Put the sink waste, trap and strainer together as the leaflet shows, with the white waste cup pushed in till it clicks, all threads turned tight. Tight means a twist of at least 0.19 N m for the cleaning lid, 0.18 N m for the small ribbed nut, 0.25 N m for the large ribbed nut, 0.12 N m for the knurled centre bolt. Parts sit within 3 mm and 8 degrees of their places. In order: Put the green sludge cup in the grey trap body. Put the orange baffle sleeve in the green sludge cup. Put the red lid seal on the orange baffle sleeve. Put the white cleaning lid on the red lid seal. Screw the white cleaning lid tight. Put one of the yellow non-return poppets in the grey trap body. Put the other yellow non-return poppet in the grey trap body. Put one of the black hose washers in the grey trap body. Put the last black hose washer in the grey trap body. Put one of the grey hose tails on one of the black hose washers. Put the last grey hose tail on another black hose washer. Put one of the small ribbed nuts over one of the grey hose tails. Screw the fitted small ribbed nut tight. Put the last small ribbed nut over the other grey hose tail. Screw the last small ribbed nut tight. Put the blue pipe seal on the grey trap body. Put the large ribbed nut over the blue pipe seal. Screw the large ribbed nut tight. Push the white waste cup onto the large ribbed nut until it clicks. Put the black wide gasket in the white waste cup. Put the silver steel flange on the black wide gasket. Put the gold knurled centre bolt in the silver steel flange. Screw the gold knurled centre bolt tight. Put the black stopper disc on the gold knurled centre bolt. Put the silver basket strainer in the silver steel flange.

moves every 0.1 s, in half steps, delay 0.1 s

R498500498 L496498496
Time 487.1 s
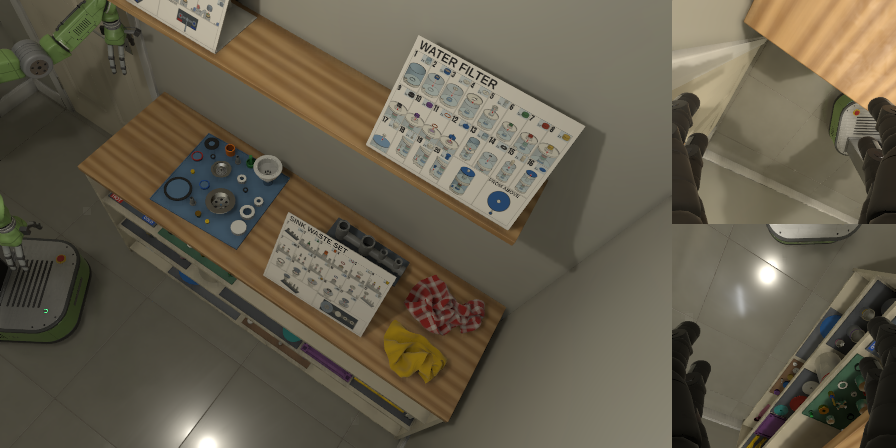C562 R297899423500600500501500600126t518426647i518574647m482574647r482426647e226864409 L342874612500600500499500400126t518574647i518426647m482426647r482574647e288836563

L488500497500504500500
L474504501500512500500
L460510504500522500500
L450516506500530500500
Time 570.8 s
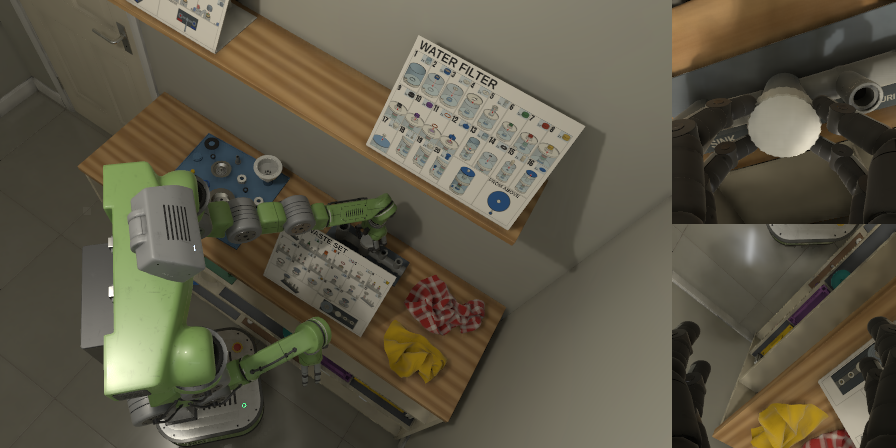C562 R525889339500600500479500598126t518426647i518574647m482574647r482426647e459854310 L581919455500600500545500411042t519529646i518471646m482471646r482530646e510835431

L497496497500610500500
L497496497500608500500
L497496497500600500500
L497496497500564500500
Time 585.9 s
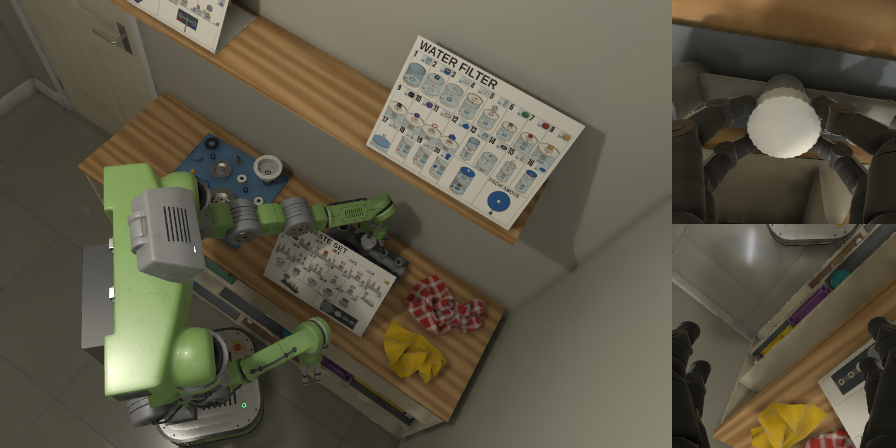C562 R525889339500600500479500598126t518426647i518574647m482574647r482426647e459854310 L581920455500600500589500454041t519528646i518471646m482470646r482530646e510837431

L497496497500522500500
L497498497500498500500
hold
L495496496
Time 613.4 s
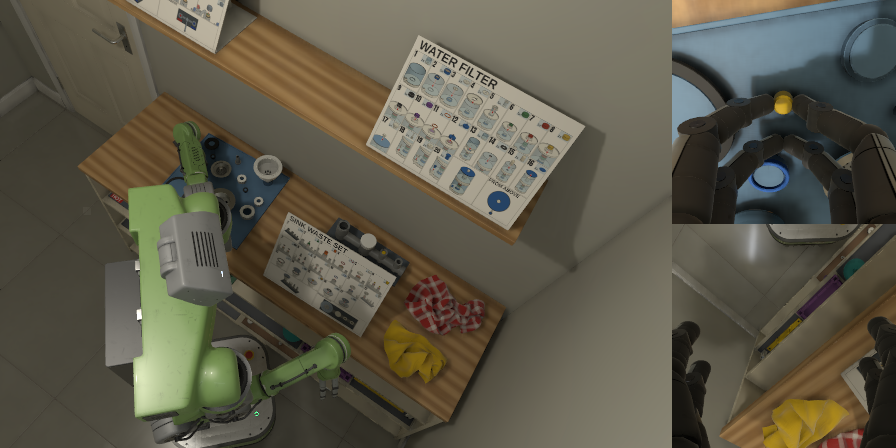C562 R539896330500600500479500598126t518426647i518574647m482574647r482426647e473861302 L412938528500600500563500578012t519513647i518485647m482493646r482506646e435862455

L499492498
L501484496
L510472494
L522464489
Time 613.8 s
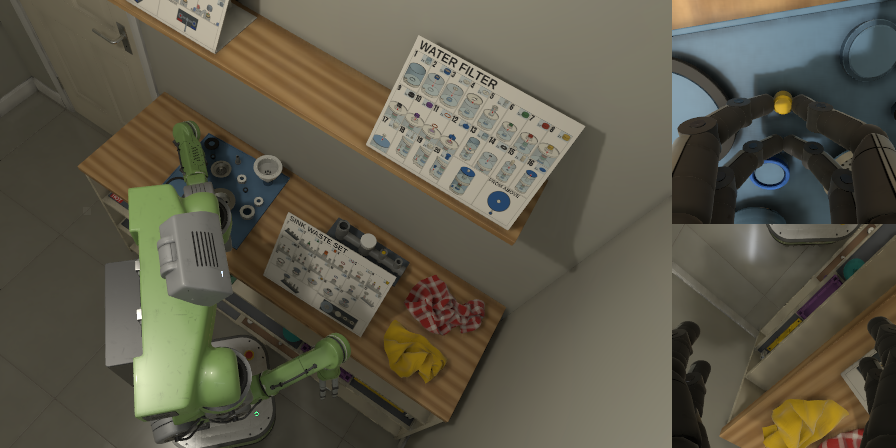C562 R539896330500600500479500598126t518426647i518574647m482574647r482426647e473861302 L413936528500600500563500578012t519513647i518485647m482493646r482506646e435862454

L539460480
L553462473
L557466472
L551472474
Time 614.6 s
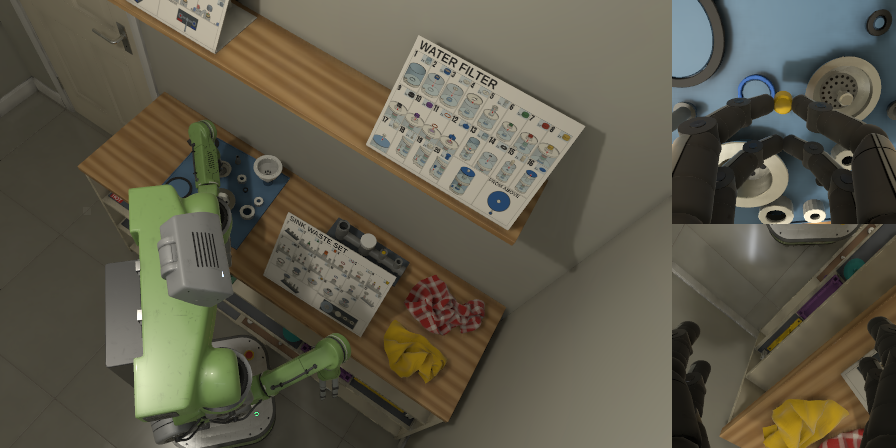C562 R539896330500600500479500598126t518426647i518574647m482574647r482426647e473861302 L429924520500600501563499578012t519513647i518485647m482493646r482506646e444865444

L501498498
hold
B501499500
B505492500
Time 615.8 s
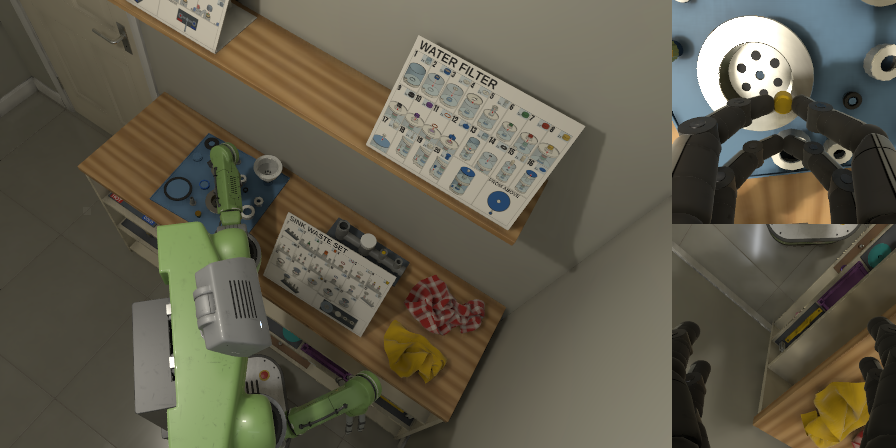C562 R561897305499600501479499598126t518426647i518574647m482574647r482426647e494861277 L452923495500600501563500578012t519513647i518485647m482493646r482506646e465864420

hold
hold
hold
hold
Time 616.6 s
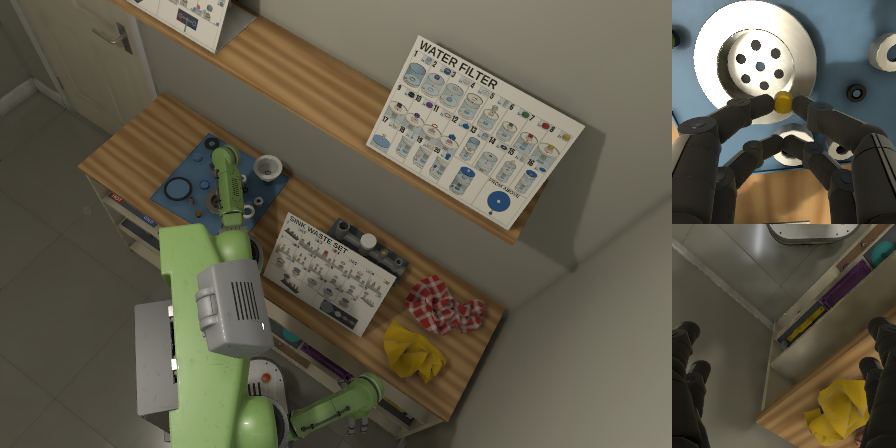C562 R560896305500600500480500598126t518426647i518574647m482574647r482426647e494861277 L451923495500600500563500578012t519513647i518485647m482493646r482506646e465864420

hold
L511490497500502500500
L529480493
L546470490500504500500
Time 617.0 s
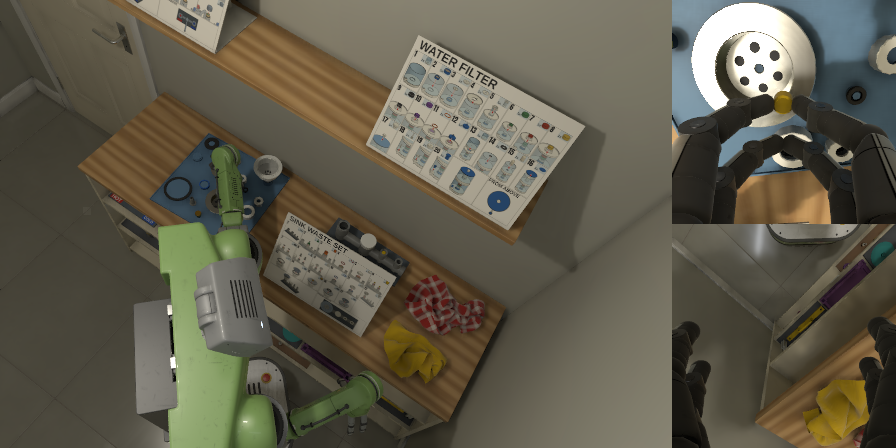C562 R559896306500600500479500598126t518426647i518574647m482574647r482426647e494861277 L453923496500600500563500577012t519513647i518485647m482493646r482506646e466864419

L558464487500508500500
L574452487500510500500
L586446488500510500500
L591442485498512499500
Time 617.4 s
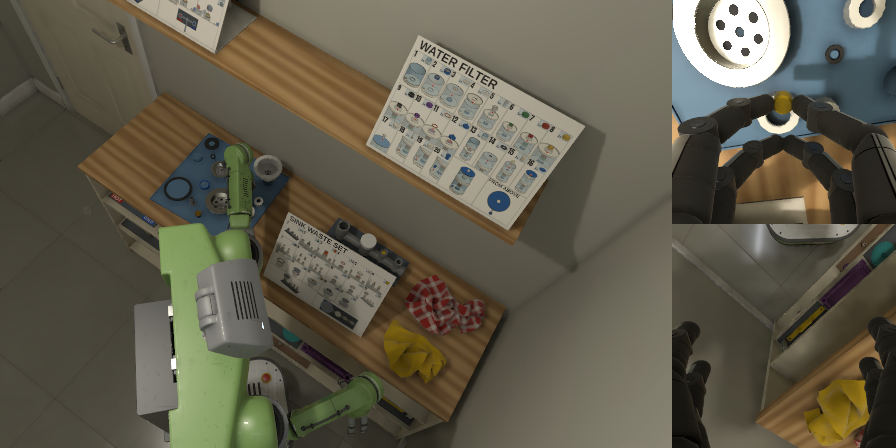C562 R560896306500600500480500598126t518426647i518574647m482574647r482426647e494861277 L466914494500600501568500574012t519513647i518485647m482493646r482506646e472862417

L593442484498512499500
L594440482498512499500
L595442478498512499500
L594442474501514498500
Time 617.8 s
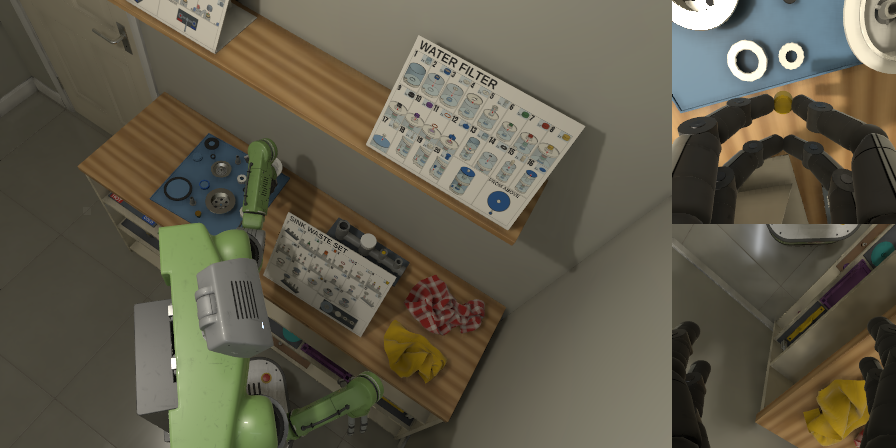C562 R560896306500600500479500598126t518426647i518574647m482574647r482426647e494861277 L484903491500600500573500568012t519513647i518485647m482493646r482506646e477858416

L593448469499514498500
L595460464498512499500
L596472458498512499500
L600484453498512499500
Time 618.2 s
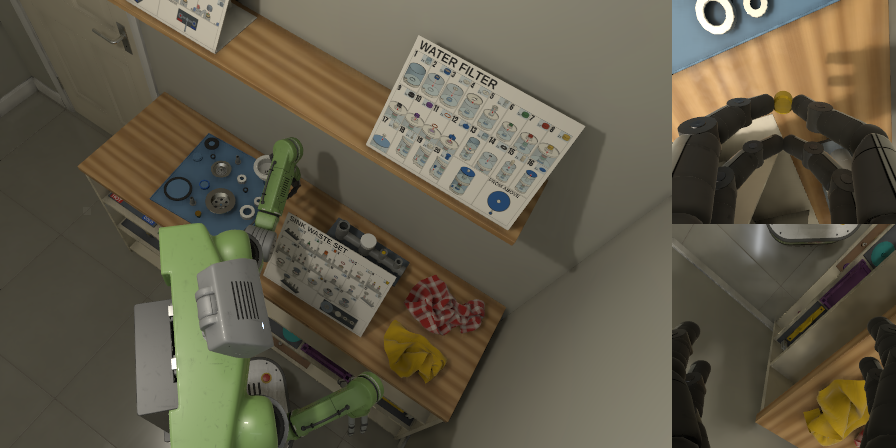C562 R560896306500600500480500598126t518426647i518574647m482574647r482426647e494861277 L507892484500600500580500560012t519513647i518485647m482493646r482506646e487852413

L599492450501512498500
L599496448501514498500
L599498448499514498500e534492482
L597498448498512499500e537490485
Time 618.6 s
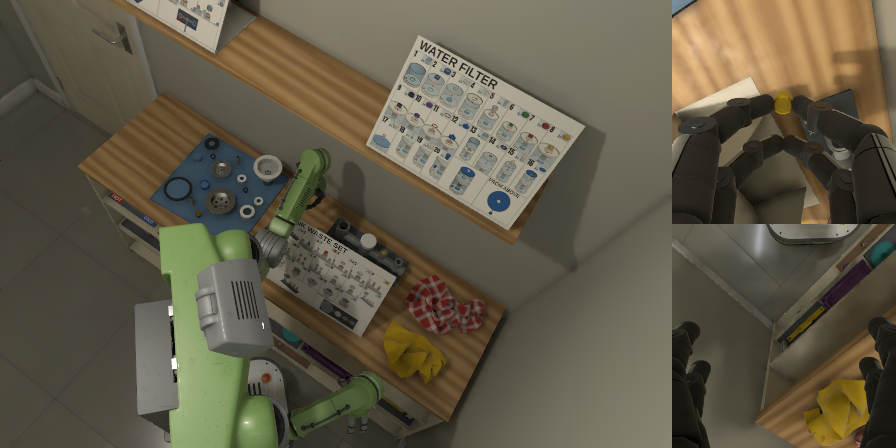C562 R560896306500600500479500598126t518426647i518574647m482574647r482426647e494861277 L529891474500600500586500552012t519513647i518485647m482493646r482506646e494851409

L595498447500512500500e539498488
L597500448501512498500e542502491
L600500446501512498500
L599502448501514498500
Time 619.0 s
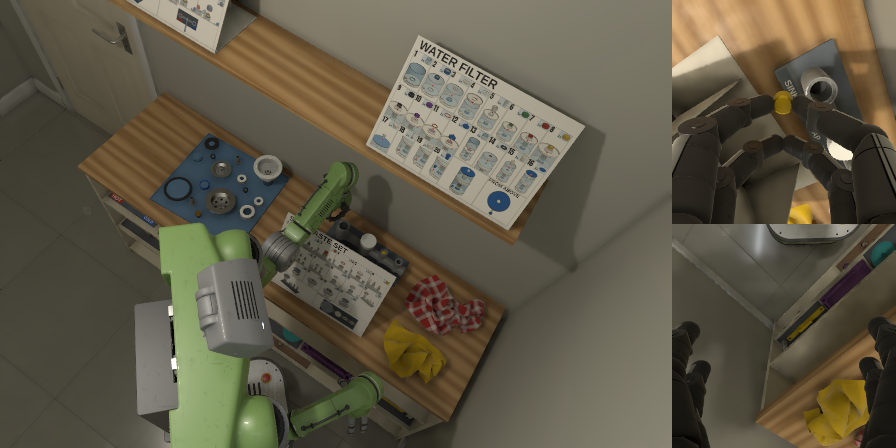C562 R560896306500600500479500598126t518426647i518574647m482574647r482426647e494861277 L550891463499600500590500544012t519513647i518485647m482493646r482506646e503851407

L597508448501514498500
L593518449499512498500
L593526449499512498500
L590536452501512498500
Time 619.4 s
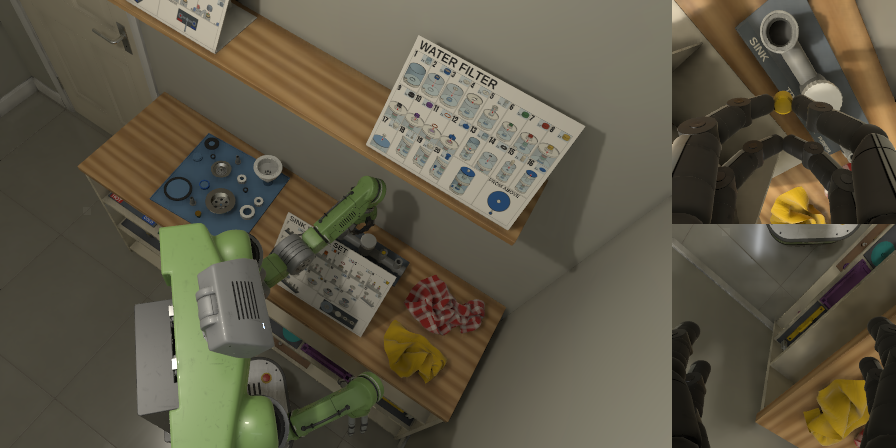C562 R560896306500600500479500598126t518426647i518574647m482574647r482426647e494861277 L571895452499600499594501535012t519513647i518485647m482493646r482506646e515851405

L590542452501512498500
L588544451501512496500
L587544453501512496500
L582542456501512496500
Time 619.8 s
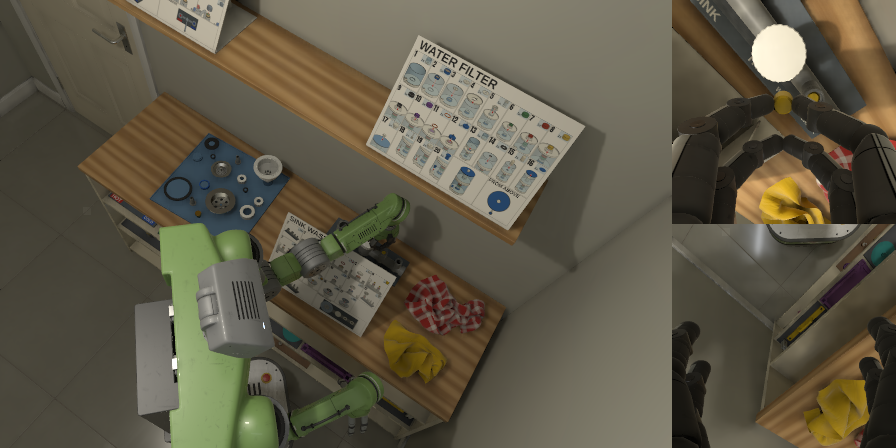C562 R560896306500600500479500598126t518426647i518574647m482574647r482426647e493861277 L591904442499600500596501526012t519513647i518485647m482493646r482506646e527853404

L577538461501512496500
L563532467501510496500
L549526474501508496500
L529520483501506496500
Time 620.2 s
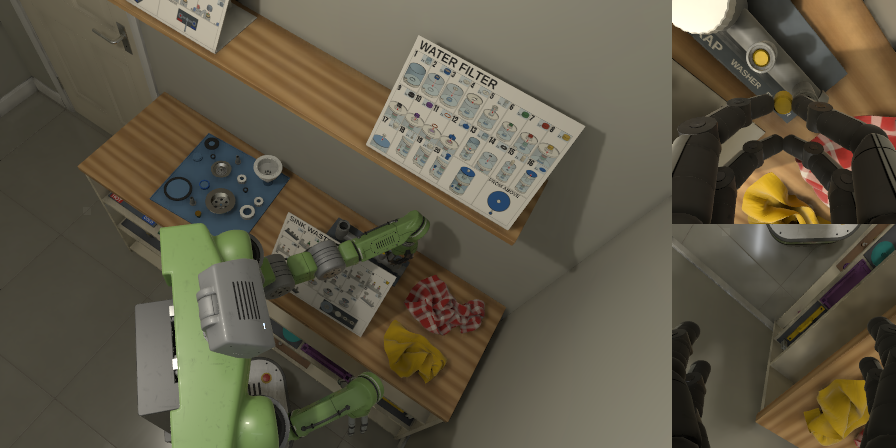C562 R560896306500600500479500598126t518426647i518574647m482574647r482426647e493861277 L607912434499600500598501518012t519513647i518485647m482493646r482506646e537849402

L515516492501504498500
hold
L500502500
hold
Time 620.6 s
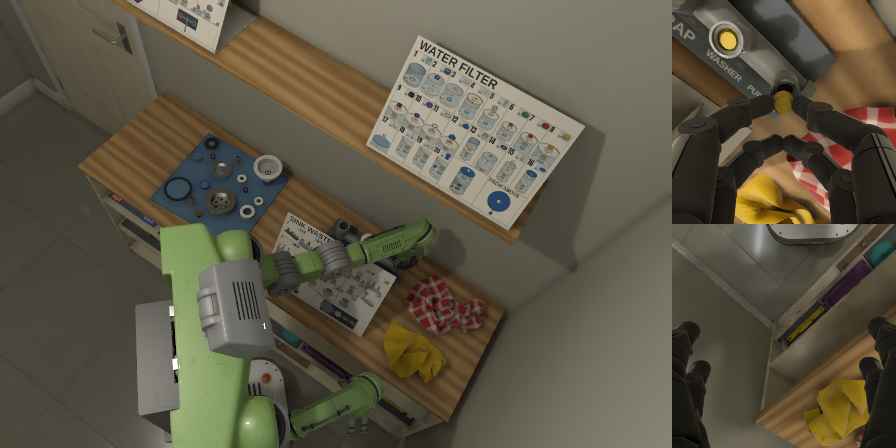C562 R560896306500600500479500598126t518426647i518574647m482574647r482426647e493861277 L610915432499600500599501516012t519513647i518485647m482493646r482506646e539849402

L498498499501500498500
hold
hold
hold
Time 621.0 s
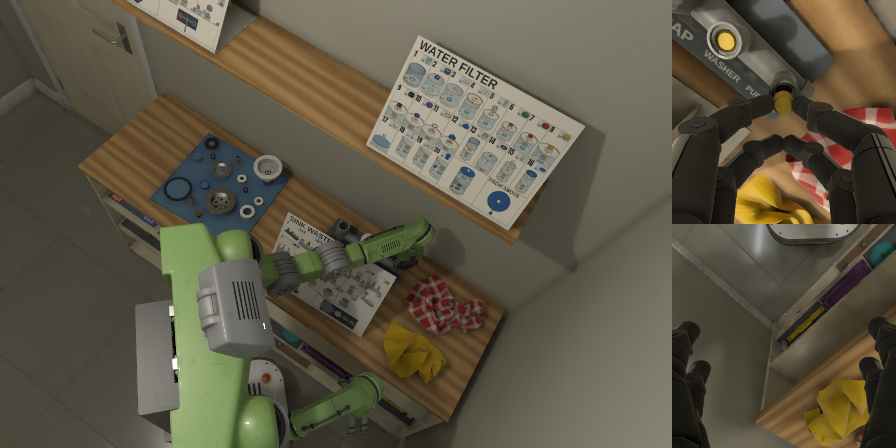C562 R560896306500600500479500598126t518426647i518574647m482574647r482426647e493861277 L610915432500600500599500516012t519513647i518485647m482493646r482506646e539849402

hold
L494498498
hold
hold
hold
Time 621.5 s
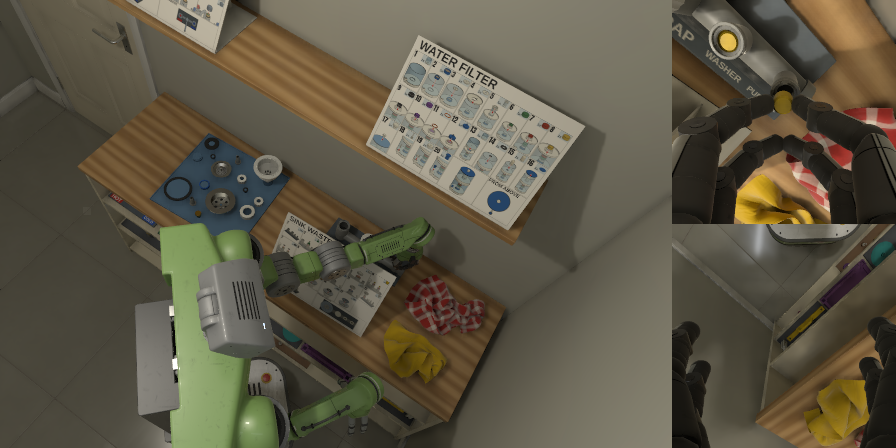C562 R560896306500600500479500598126t518426647i518574647m482574647r482426647e493861277 L610915432500600500599500516012t519513647i518485647m482493646r482506646e538850402

L498502499
L499508498
L499514498
L499516498
L498512499
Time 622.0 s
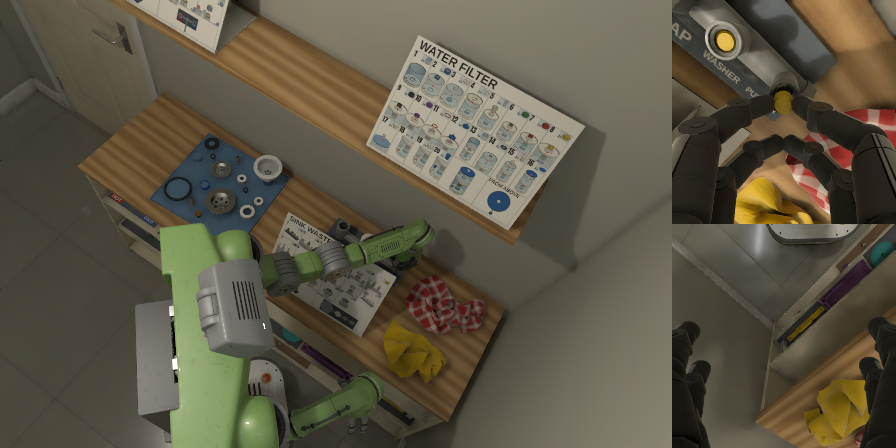C562 R560896306500600500479500598126t518426647i518574647m482574647r482426647e493861277 L610917432500600500599500516012t519513647i518485647m482493646r482506646e539850402

L498506499
hold
hold
hold
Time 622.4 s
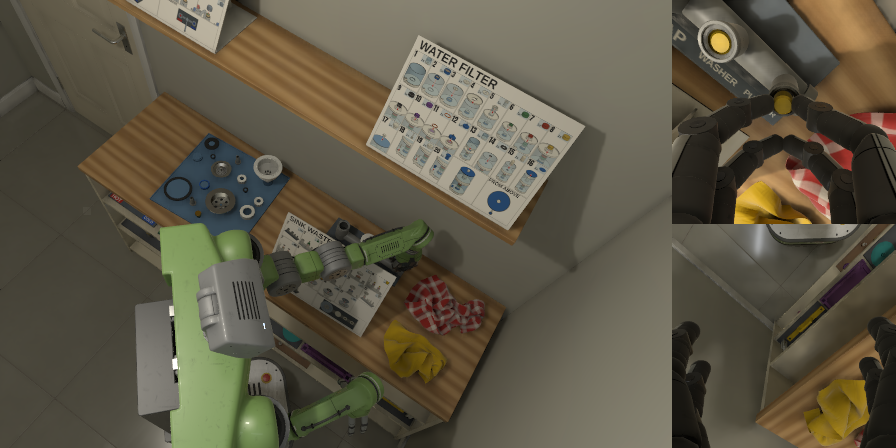C562 R560896306500600500479500598126t518426647i518574647m482574647r482426647e493861277 L610919432500600500599500516012t519512647i518485647m482493646r482506646e539850402

L499498498
L499498496
hold
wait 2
L500498500
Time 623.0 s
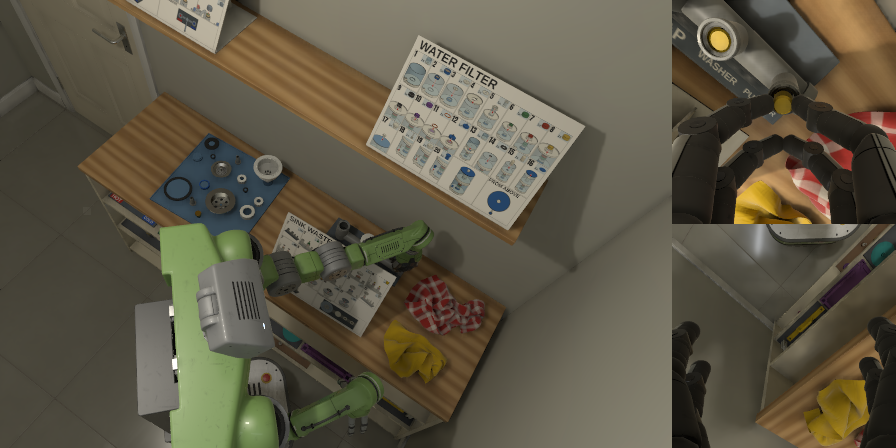C562 R560896306500600500479500598126t518426647i518574647m482574647r482426647e493861277 L610919432500600500599500516012t519512647i518485647m482493646r482506646e539850402

hold
Lt500497499i500508497
hold
hold
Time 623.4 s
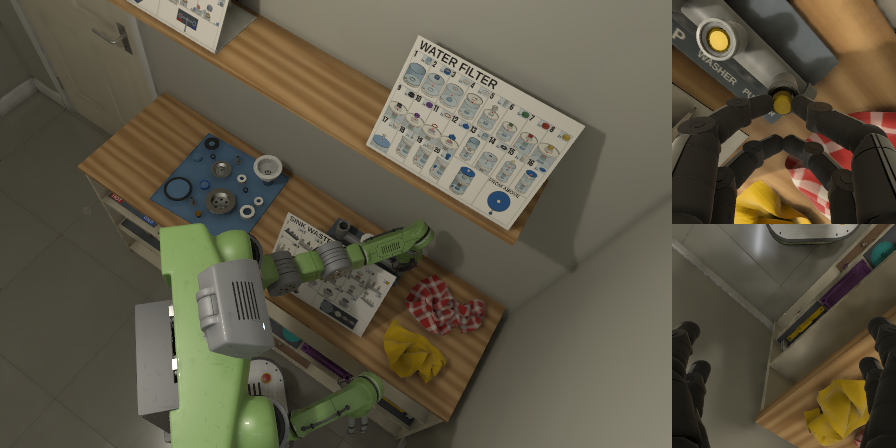C562 R560896306500600500479500598126t518426647i518574647m482574647r482426647e493861277 L610919432500600500599500516012t519512647i518484647m482493646r482506646e539850402

L498498499500500500500t500498499i500504498m500502499r500498499
L498498499500498500500t500499500i500500501m500501500r500499500
L498498499500500500500t500501500i500499500m500499500r500501500
Lt500502500i500498500m500498500r500502500
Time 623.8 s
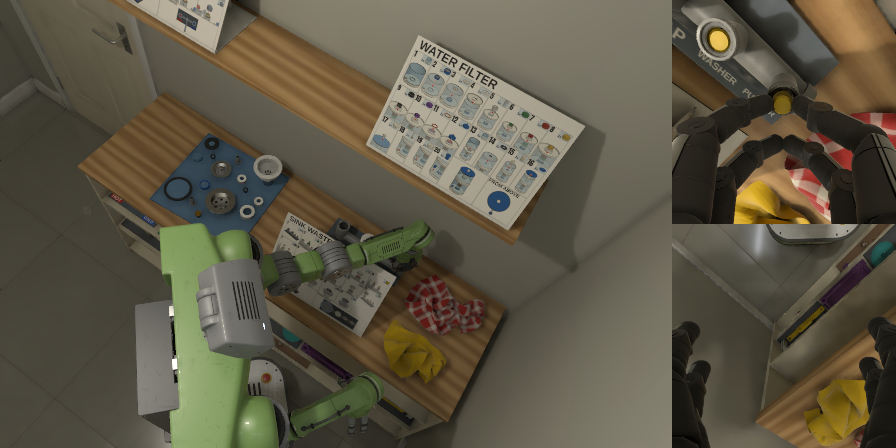C562 R560896306500600500479500598126t518426647i518574647m482574647r482426647e493861277 L611919432500600500599500517014t519513647i518483648m482493646r482507646e539849402

L499492498t500503500i500498500m500497500r500503500
L499484498t500503500i500497500m500497500r500503500
L498476499t500504499i500496499m500491500r500509500
L496474499i500499499
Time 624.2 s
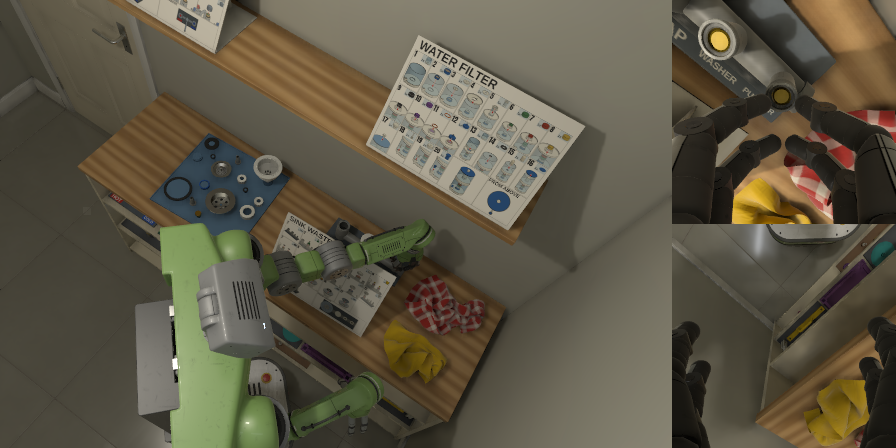C562 R560896306500600500479500598126t518426647i518574647m482574647r482426647e493861277 L611916432500600500599500516020t519517647i518481647m482489646r482511646e539849402

L496480499i500501499r500507500
hold
hold
L499498498
hold
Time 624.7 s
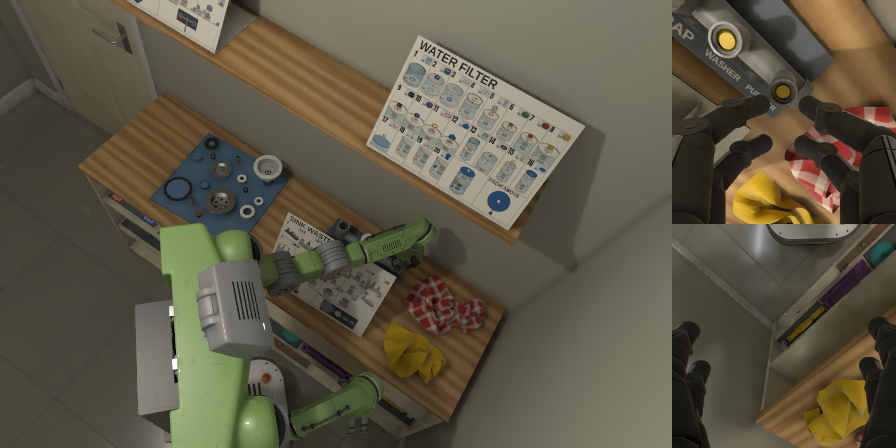C562 R560896306500600500479500598126t518426647i518574647m482574647r482426647e493861277 L611914432500600500599500516021t519518646i518481647m482483646r482518646e539848402

hold
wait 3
L486490505500496500500t500506500i500494500m500493500r500507500
L472484511500492500500
L455478519500486500500
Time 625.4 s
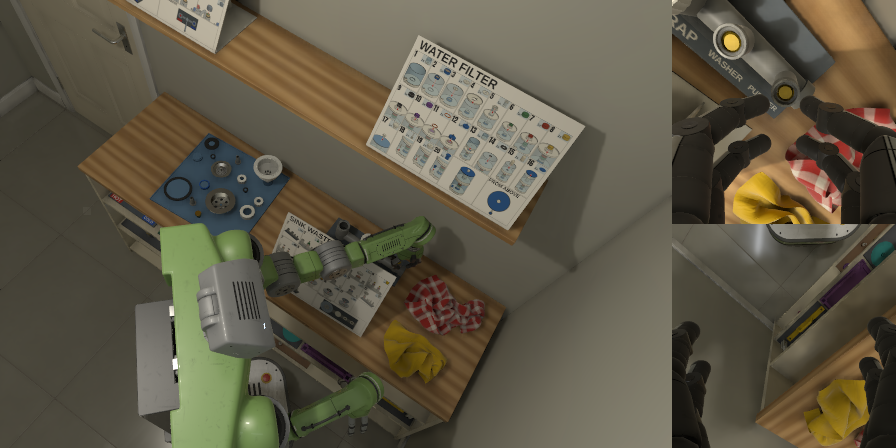C562 R560896306500600500479500598126t518426647i518574647m482574647r482426647e493861277 L609913433500600500598500518026t519521646i518479647m482480646r482520646e539849402

L443472526500480500500
L428464534500474500500
L416458541499470502500
L409456544499466502500
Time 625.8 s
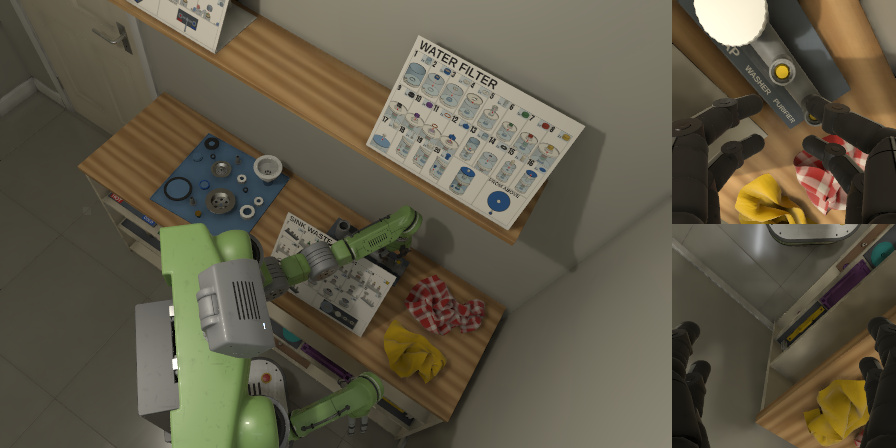C562 R560896306500600500479500598126t518426647i518574647m482574647r482426647e493861277 L594905440501600500593499536033t519524646i518475647m482476646r482524646e526855403

L409456546499464502500
L409456544499464502500
L409456544499464504500
L409460546499464504500
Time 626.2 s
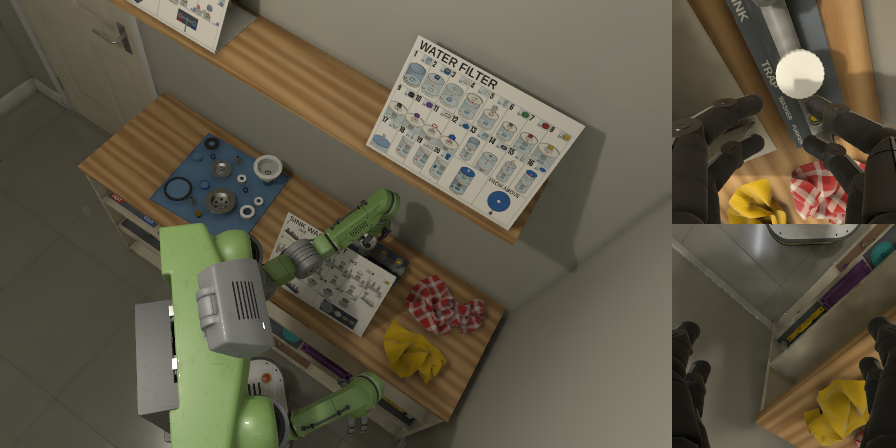C562 R560896306500600500479500598126t518426647i518574647m482574647r482426647e494861277 L575896450501600500581499559033t519524646i518475647m482476646r482525646e515855405

L406466547499462502500
L404478548499462502500
L401488550499464502500
L399496549499464502500
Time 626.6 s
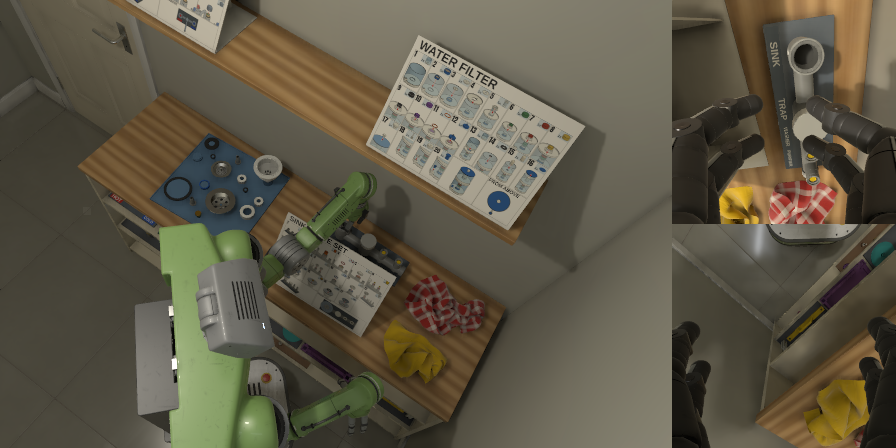C562 R560896306500600500479500598126t518426647i518574647m482574647r482426647e494861277 L555891460501600500562499579033t519524646i518475647m482476646r482525646e504854407

L400498549499462504500
L399500549499462504500
L401500550499464502500
L402500548500464500500
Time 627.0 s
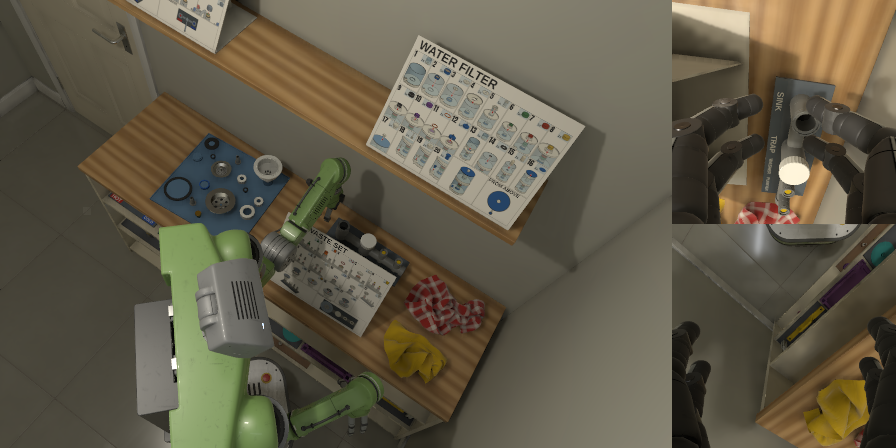C562 R560896306500600500479500598126t518426647i518574647m482574647r482426647e494861277 L537891470500600500541500591033t519524646i518475647m482476646r482525646e498854409

L402498548502464501500
L402498548501464502500
L402500546499464502500
L402508546499464502500
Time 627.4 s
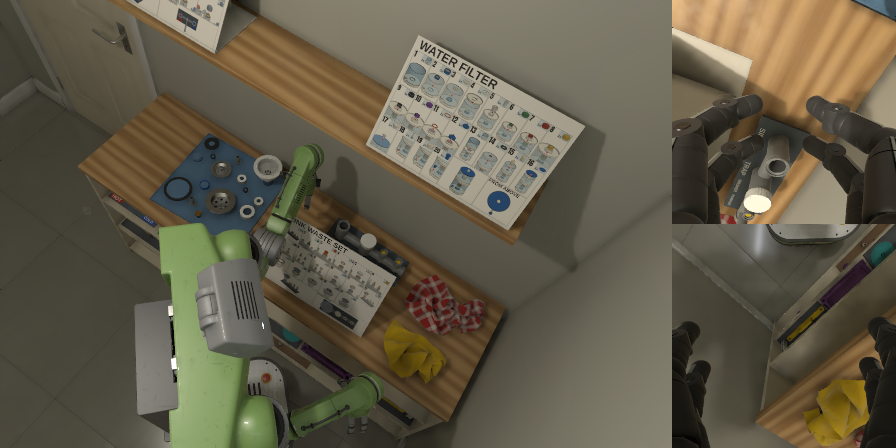C562 R560896306500600500479500598126t518426647i518574647m482574647r482426647e494861277 L516891481500600500515500599033t519524646i518475647m482476646r482525646e490855413

L402516546501464502500
L404524547502464501500
L407530545502464501500
L407532543502464501500
